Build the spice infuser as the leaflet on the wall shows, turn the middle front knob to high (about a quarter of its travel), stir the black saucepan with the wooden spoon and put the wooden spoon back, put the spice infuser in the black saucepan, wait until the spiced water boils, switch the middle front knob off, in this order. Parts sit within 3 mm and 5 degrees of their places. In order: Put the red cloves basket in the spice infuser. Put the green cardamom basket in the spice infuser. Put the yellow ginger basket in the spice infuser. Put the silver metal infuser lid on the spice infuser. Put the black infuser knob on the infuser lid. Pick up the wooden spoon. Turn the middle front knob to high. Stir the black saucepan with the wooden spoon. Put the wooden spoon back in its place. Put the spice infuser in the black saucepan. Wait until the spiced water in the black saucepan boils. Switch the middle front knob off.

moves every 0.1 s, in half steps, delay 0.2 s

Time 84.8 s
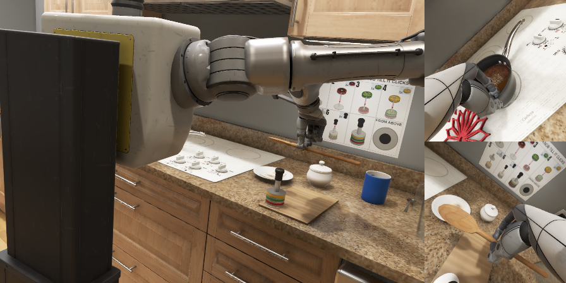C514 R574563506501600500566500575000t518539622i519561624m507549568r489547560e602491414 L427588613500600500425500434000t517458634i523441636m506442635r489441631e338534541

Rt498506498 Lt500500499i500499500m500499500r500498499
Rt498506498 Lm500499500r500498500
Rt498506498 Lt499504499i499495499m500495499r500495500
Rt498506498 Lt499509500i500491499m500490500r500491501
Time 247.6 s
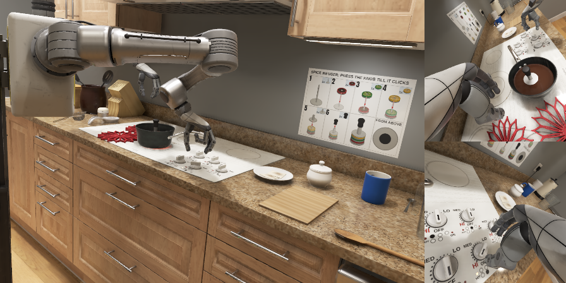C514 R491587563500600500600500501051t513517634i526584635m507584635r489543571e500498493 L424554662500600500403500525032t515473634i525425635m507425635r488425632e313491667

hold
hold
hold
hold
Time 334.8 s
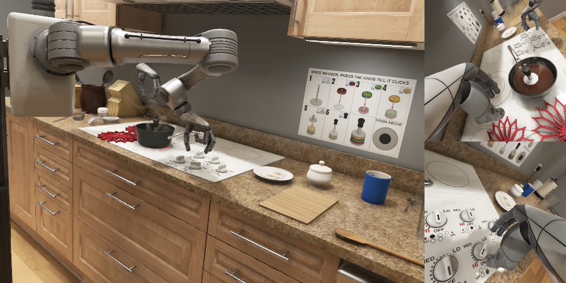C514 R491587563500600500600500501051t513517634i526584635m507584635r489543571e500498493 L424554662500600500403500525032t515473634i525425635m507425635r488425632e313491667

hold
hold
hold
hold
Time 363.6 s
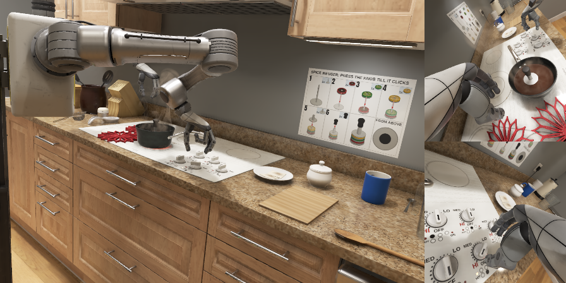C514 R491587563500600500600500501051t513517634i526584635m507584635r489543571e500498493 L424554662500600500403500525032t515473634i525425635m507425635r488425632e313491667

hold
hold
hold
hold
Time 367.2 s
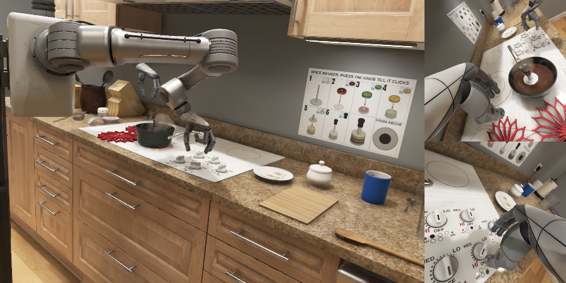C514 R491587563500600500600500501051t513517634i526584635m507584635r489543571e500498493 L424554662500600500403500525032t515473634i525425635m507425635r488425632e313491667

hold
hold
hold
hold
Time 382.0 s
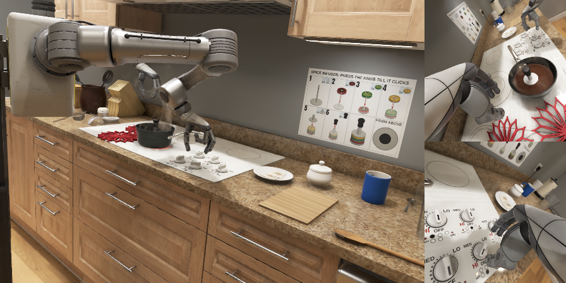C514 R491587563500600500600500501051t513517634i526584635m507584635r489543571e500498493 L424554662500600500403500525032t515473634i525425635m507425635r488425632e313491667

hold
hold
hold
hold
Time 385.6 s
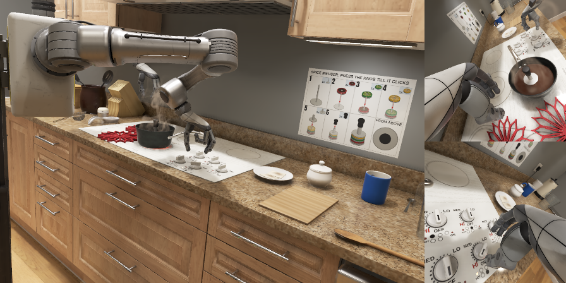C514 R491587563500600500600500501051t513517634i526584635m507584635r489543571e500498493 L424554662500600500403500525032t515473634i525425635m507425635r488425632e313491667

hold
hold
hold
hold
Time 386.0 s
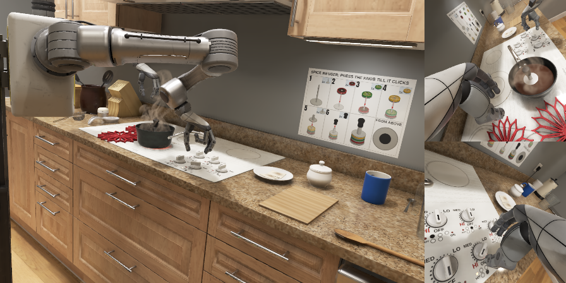C514 R491587563500600500600500501051t513517634i526584635m507584635r489543571e500498493 L424554662500600500403500525032t515473634i525425635m507425635r488425632e313491667

hold
hold
hold
hold
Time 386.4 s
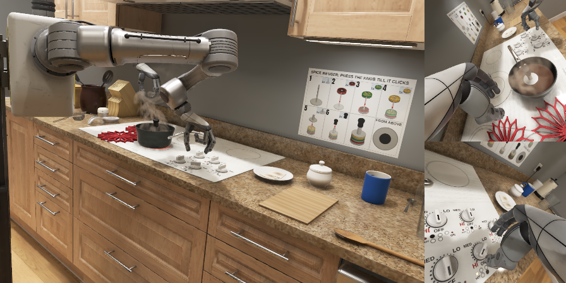C514 R491587563500600500600500501051t513517634i526584635m507584635r489543571e500498493 L424554662500600500403500525032t515473634i525425635m507425635r488425632e313491667

hold
hold
hold
hold
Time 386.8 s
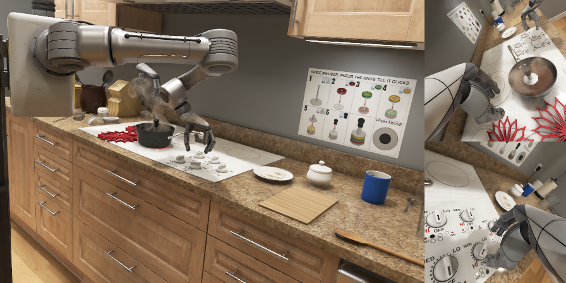C514 R491587563500600500600500501051t513517634i526584635m507584635r489543571e500498493 L424554662500600500403500525032t515473634i525425635m507425635r488425632e313491667

hold
hold
hold
hold
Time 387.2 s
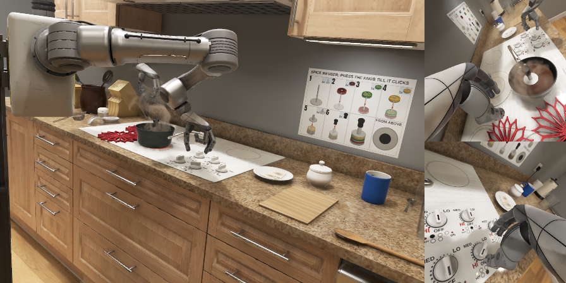C514 R491587563500600500600500501051t513517634i526584635m507584635r489543571e500498493 L424554662500600500403500525032t515473634i525425635m507425635r488425632e313491667

hold
hold
hold
hold
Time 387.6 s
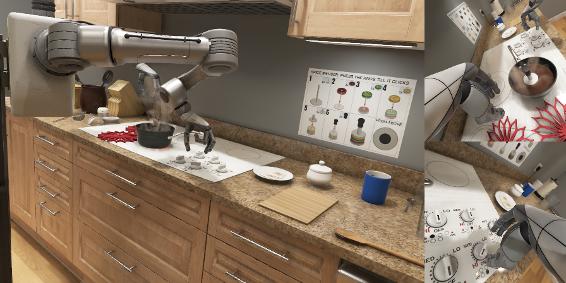C514 R491587563500600500600500501051t513517634i526584635m507584635r489543571e500498493 L424554662500600500403500525032t515473634i525425635m507425635r488425632e313491667

hold
hold
hold
hold
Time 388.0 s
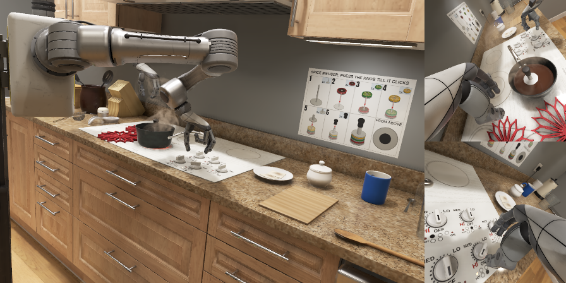C514 R491587563500600500600500501051t513517634i526584635m507584635r489543571e500498493 L424554662500600500403500525032t515473634i525425635m507425635r488425632e313491667

hold
hold
hold
hold
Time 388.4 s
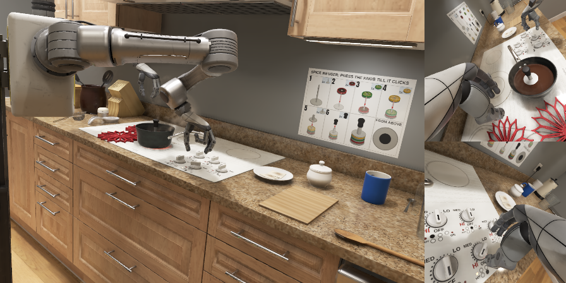C514 R491587563500600500600500501051t513517634i526584635m507584635r489543571e500498493 L424554662500600500403500525032t515473634i525425635m507425635r488425632e313491667

hold
hold
hold
hold
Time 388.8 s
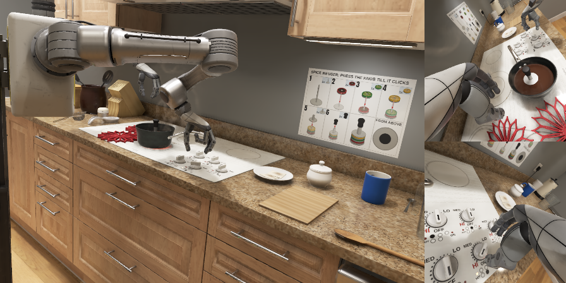C514 R491587563500600500600500501051t513517634i526584635m507584635r489543571e500498493 L424554662500600500403500525032t515473634i525425635m507425635r488425632e313491667

hold
hold
hold
hold
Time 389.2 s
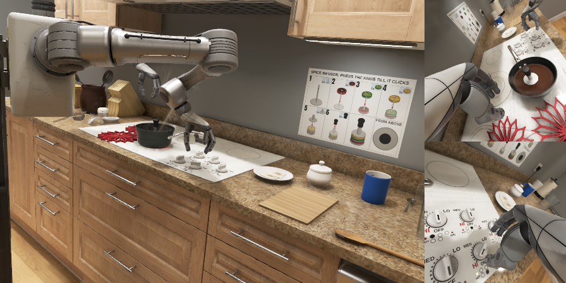C514 R491587563500600500600500501051t513517634i526584635m507584635r489543571e500498493 L424554662500600500403500525032t515473634i525425635m507425635r488425632e313491667

hold
hold
hold
hold
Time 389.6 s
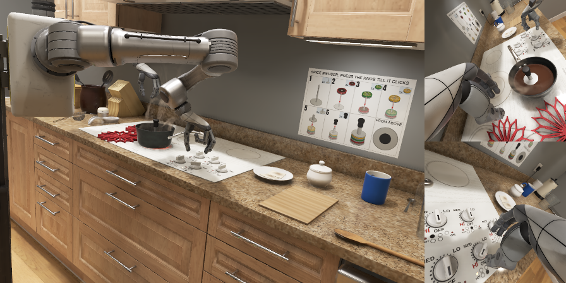C514 R491587563500600500600500501051t513517634i526584635m507584635r489543571e500498493 L424554662500600500403500525032t515473634i525425635m507425635r488425632e313491667

hold
hold
hold
hold
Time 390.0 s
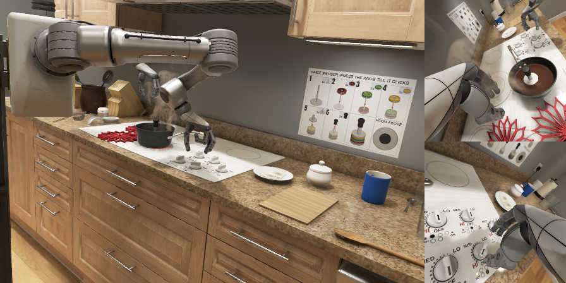C514 R491587563500600500600500501051t513517634i526584635m507584635r489543571e500498493 L424554662500600500403500525032t515473634i525425635m507425635r488425632e313491667

hold
hold
hold
hold
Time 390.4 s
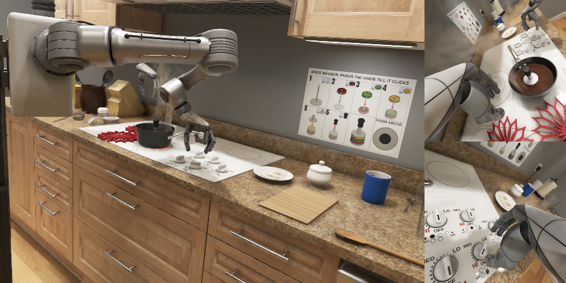C514 R491587563500600500600500501051t513517634i526584635m507584635r489543571e500498493 L424554662500600500403500525032t515473634i525425635m507425635r488425632e313491667

hold
hold
hold
hold
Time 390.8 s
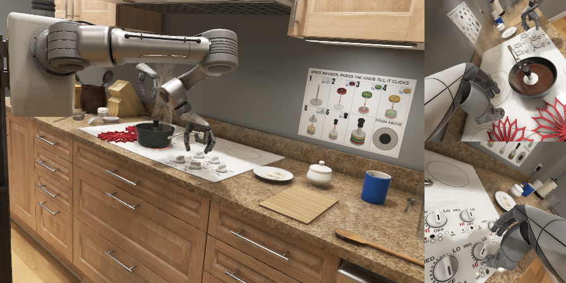C514 R491587563500600500600500501051t513517634i526584635m507584635r489543571e500498493 L424554662500600500403500525032t515473634i525425635m507425635r488425632e313491667

hold
hold
hold
hold
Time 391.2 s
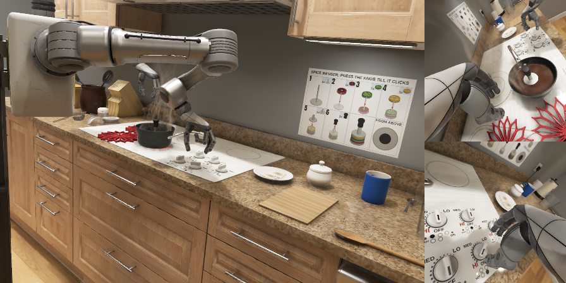C514 R491587563500600500600500501051t513517634i526584635m507584635r489543571e500498493 L424554662500600500403500525032t515473634i525425635m507425635r488425632e313491667

hold
hold
hold
hold
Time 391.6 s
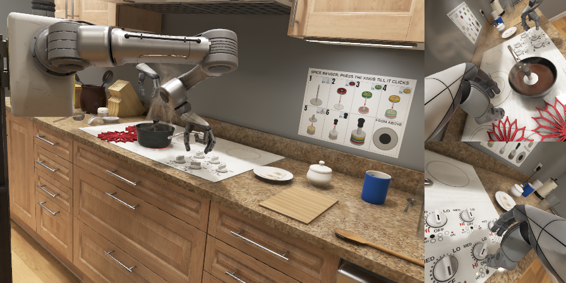C514 R491587563500600500600500501051t513517634i526584635m507584635r489543571e500498493 L424554662500600500403500525032t515473634i525425635m507425635r488425632e313491667

hold
hold
hold
hold
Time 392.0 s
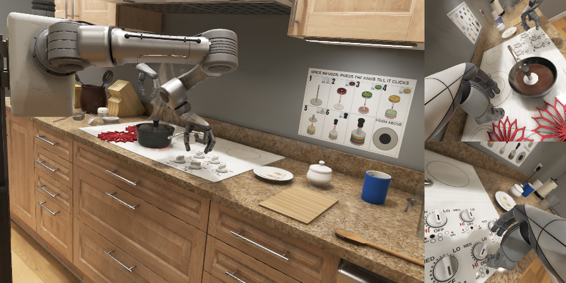C514 R491587563500600500600500501051t513517634i526584635m507584635r489543571e500498493 L424554662500600500403500525032t515473634i525425635m507425635r488425632e313491667

hold
hold
hold
hold
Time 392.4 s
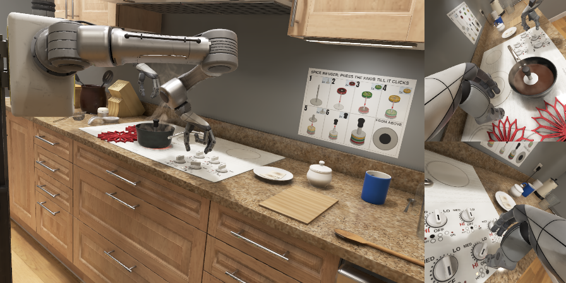C514 R491587563500600500600500501051t513517634i526584635m507584635r489543571e500498493 L424554662500600500403500525032t515473634i525425635m507425635r488425632e313491667

hold
hold
hold
hold
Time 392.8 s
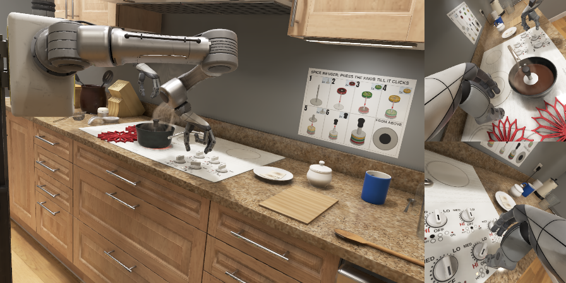C514 R491587563500600500600500501051t513517634i526584635m507584635r489543571e500498493 L424554662500600500403500525032t515473634i525425635m507425635r488425632e313491667

hold
hold
hold
hold
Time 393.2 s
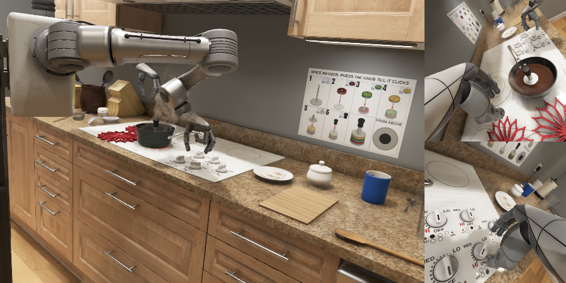C514 R491587563500600500600500501051t513517634i526584635m507584635r489543571e500498493 L424554662500600500403500525032t515473634i525425635m507425635r488425632e313491667

hold
hold
hold
hold
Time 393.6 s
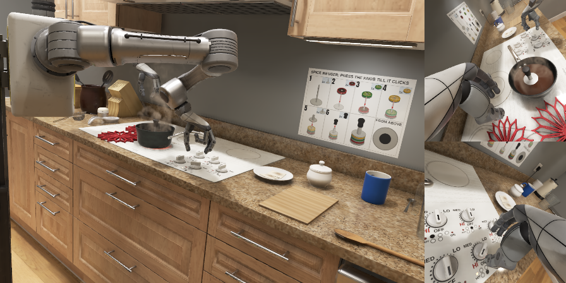C514 R491587563500600500600500501051t513517634i526584635m507584635r489543571e500498493 L424554662500600500403500525032t515473634i525425635m507425635r488425632e313491667

hold
hold
hold
hold
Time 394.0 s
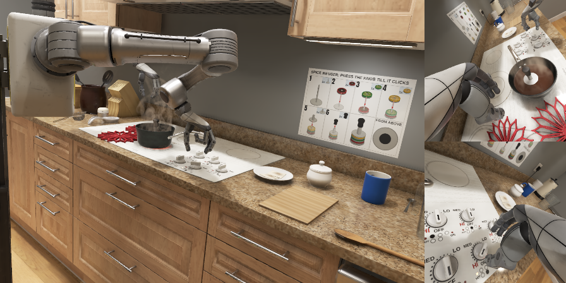C514 R491587563500600500600500501051t513517634i526584635m507584635r489543571e500498493 L424554662500600500403500525032t515473634i525425635m507425635r488425632e313491667

hold
hold
hold
hold
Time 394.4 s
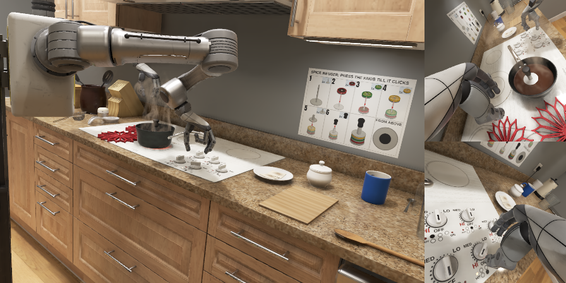C514 R491587563500600500600500501051t513517634i526584635m507584635r489543571e500498493 L424554662500600500403500525032t515473634i525425635m507425635r488425632e313491667

hold
hold
hold
hold
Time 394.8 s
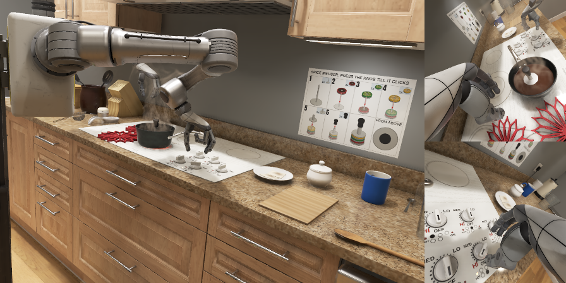C514 R491587563500600500600500501051t513517634i526584635m507584635r489543571e500498493 L424554662500600500403500525032t515473634i525425635m507425635r488425632e313491667

hold
hold
hold
hold
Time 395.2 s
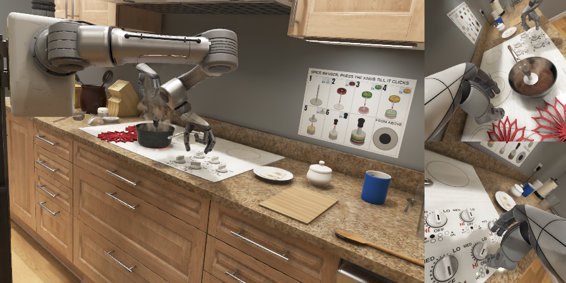C514 R491587563500600500600500501051t513517634i526584635m507584635r489543571e500498493 L424554662500600500403500525032t515473634i525425635m507425635r488425632e313491667

hold
hold
hold
hold
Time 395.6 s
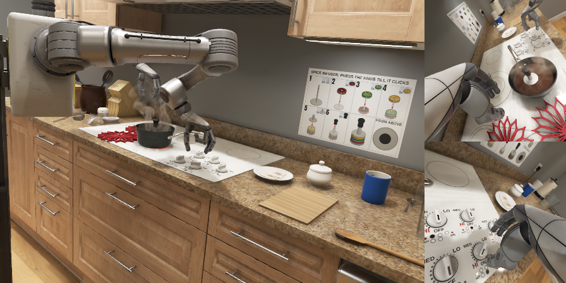C514 R491587563500600500600500501051t513517634i526584635m507584635r489543571e500498493 L424554662500600500403500525032t515473634i525425635m507425635r488425632e313491667

hold
hold
hold
hold
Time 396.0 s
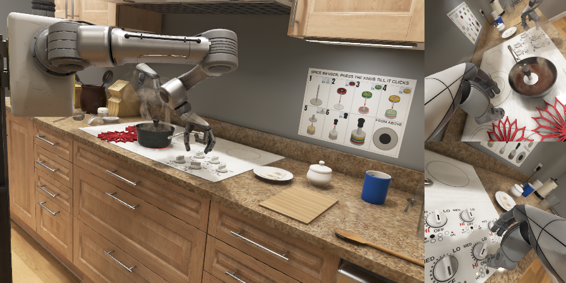C514 R491587563500600500600500501051t513517634i526584635m507584635r489543571e500498493 L424554662500600500403500525032t515473634i525425635m507425635r488425632e313491667

hold
hold
hold
hold
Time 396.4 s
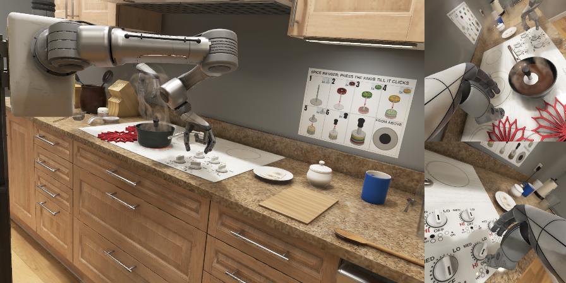C514 R491587563500600500600500501051t513517634i526584635m507584635r489543571e500498493 L424554662500600500403500525032t515473634i525425635m507425635r488425632e313491667

hold
hold
hold
hold
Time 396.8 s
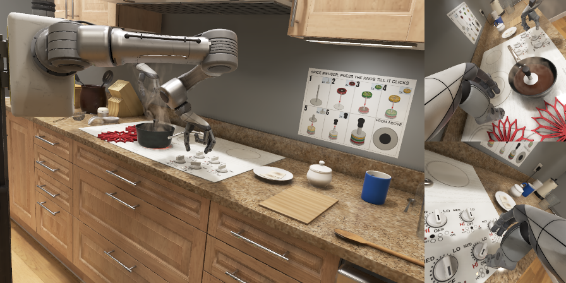C514 R491587563500600500600500501051t513517634i526584635m507584635r489543571e500498493 L424554662500600500403500525032t515473634i525425635m507425635r488425632e313491667

hold
hold
hold
hold
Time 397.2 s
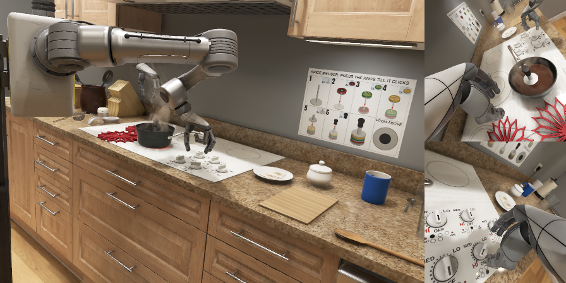C514 R491587563500600500600500501051t513517634i526584635m507584635r489543571e500498493 L424554662500600500403500525032t515473634i525425635m507425635r488425632e313491667

hold
hold
hold
hold
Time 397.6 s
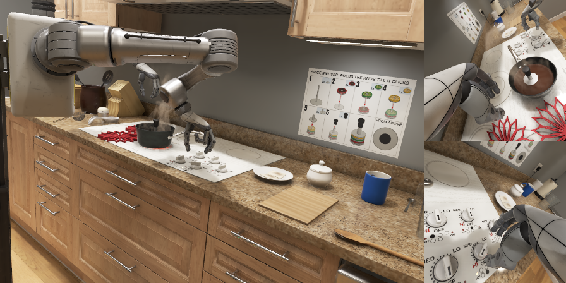C514 R491587563500600500600500501051t513517634i526584635m507584635r489543571e500498493 L424554662500600500403500525032t515473634i525425635m507425635r488425632e313491667

hold
hold
hold
hold
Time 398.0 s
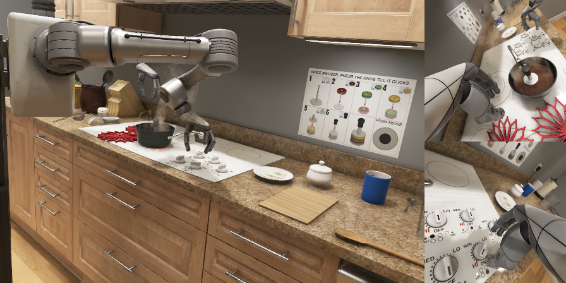C514 R491587563500600500600500501051t513517634i526584635m507584635r489543571e500498493 L424554662500600500403500525032t515473634i525425635m507425635r488425632e313491667

hold
hold
hold
hold
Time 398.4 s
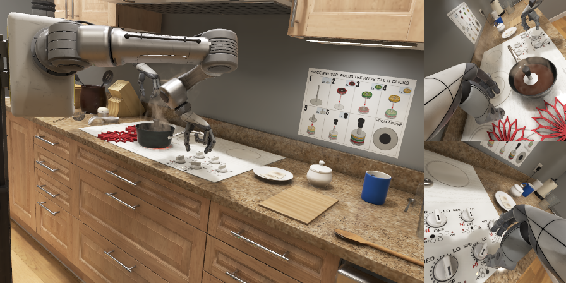C514 R491587563500600500600500501051t513517634i526584635m507584635r489543571e500498493 L424554662500600500403500525032t515473634i525425635m507425635r488425632e313491667

hold
hold
hold
hold
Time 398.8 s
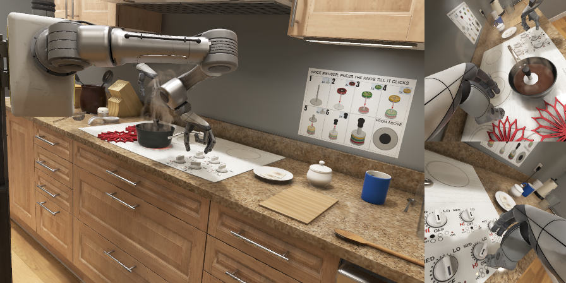C514 R491587563500600500600500501051t513517634i526584635m507584635r489543571e500498493 L424554662500600500403500525032t515473634i525425635m507425635r488425632e313491667

hold
hold
hold
hold
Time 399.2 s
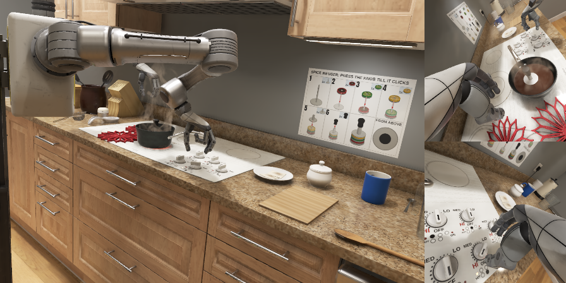C514 R491587563500600500600500501051t513517634i526584635m507584635r489543571e500498493 L424554662500600500403500525032t515473634i525425635m507425635r488425632e313491667

hold
hold
hold
hold
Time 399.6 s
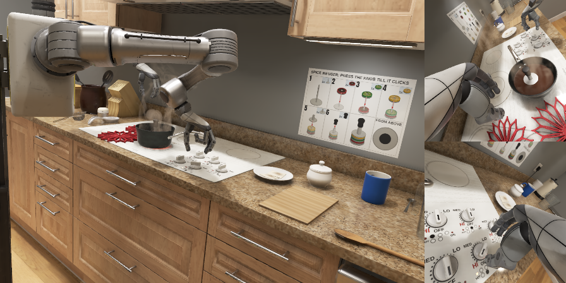C514 R491587563500600500600500501051t513517634i526584635m507584635r489543571e500498493 L424554662500600500403500525032t515473634i525425635m507425635r488425632e313491667

hold
hold
hold
hold
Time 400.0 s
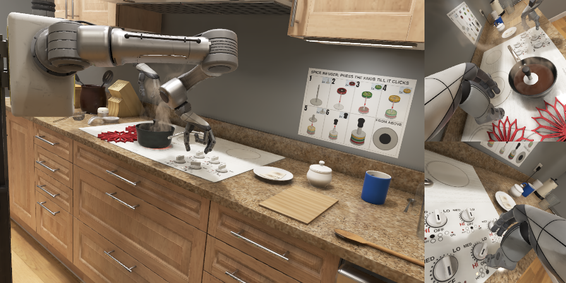C514 R491587563500600500600500501051t513517634i526584635m507584635r489543571e500498493 L424554662500600500403500525032t515473634i525425635m507425635r488425632e313491667

hold
hold
hold
hold
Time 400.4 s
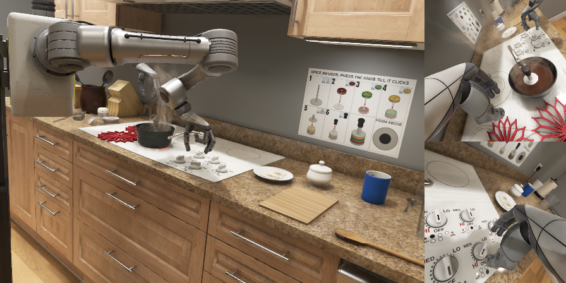C514 R491587563500600500600500501051t513517634i526584635m507584635r489543571e500498493 L424554662500600500403500525032t515473634i525425635m507425635r488425632e313491667

hold
hold
hold
hold
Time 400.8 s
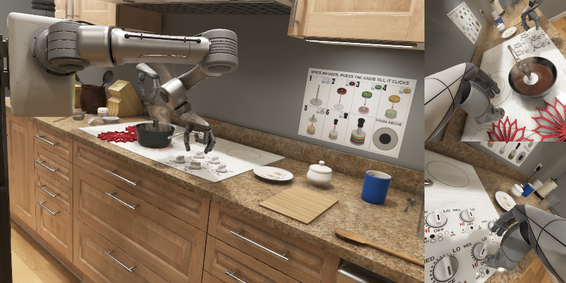C514 R491587563500600500600500501051t513517634i526584635m507584635r489543571e500498493 L424554662500600500403500525032t515473634i525425635m507425635r488425632e313491667

hold
hold
hold
hold
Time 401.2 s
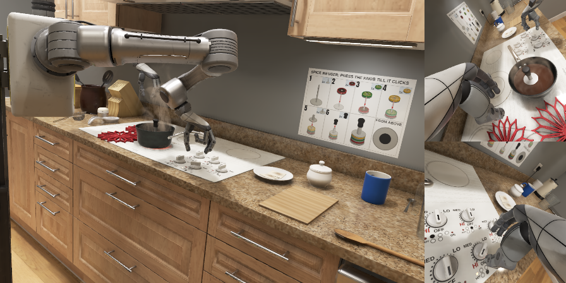C514 R491587563500600500600500501051t513517634i526584635m507584635r489543571e500498493 L424554662500600500403500525032t515473634i525425635m507425635r488425632e313491667

hold
hold
hold
hold
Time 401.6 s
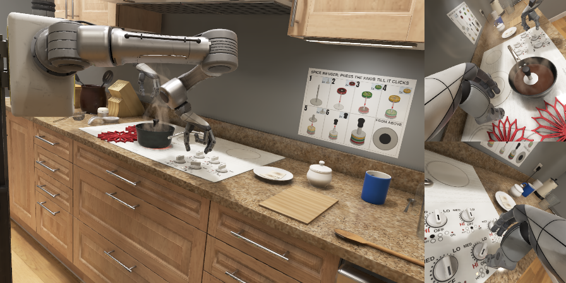C514 R491587563500600500600500501051t513517634i526584635m507584635r489543571e500498493 L424554662500600500403500525032t515473634i525425635m507425635r488425632e313491667

hold
hold
hold
hold
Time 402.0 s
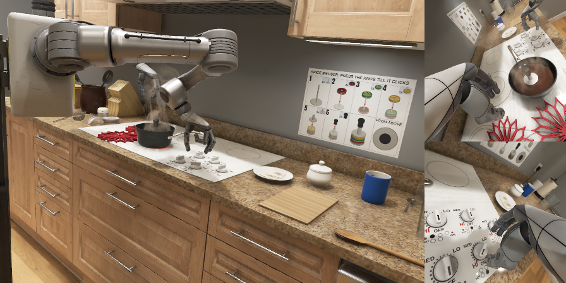C514 R491587563500600500600500501051t513517634i526584635m507584635r489543571e500498493 L424554662500600500403500525032t515473634i525425635m507425635r488425632e313491667

hold
hold
hold
hold
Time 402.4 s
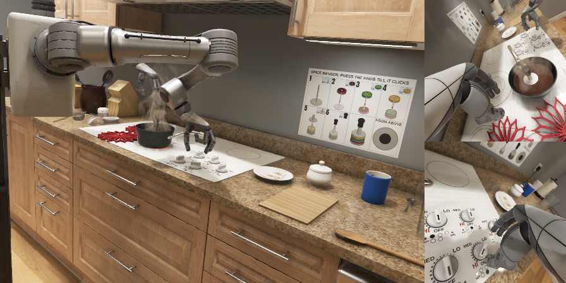C514 R491587563500600500600500501051t513517634i526584635m507584635r489543571e500498493 L424554662500600500403500525032t515473634i525425635m507425635r488425632e313491667

hold
hold
hold
hold
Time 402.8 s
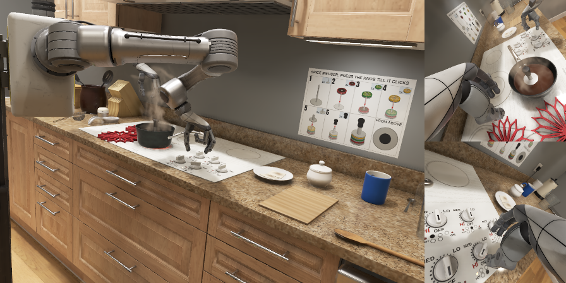C514 R491587563500600500600500501051t513517634i526584635m507584635r489543571e500498493 L424554662500600500403500525032t515473634i525425635m507425635r488425632e313491667

hold
hold
hold
hold
